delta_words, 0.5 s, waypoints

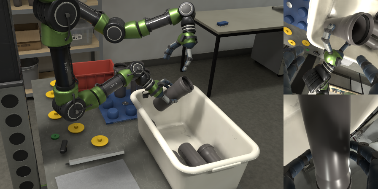R 175 767 1338, 73 47 49, -28 -45 85, 68, tips 0 -43 145, 12 42 147, -12 42 147. L 181 614 1362, -38 91 -14, 61 13 -78, 105, tips 0 62 145, 12 -61 147, -12 -61 147. Base. Camera 1038, 2 50 86, 100 -4 0

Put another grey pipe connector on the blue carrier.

R left 47 up 36 tipnear 12 ccw 15 tipright 14 close 15t500529494i500476496m500475496 L left 1 up 1 near 2 tipaway 0 close 1t500499500i500500500m500500500 B500500500
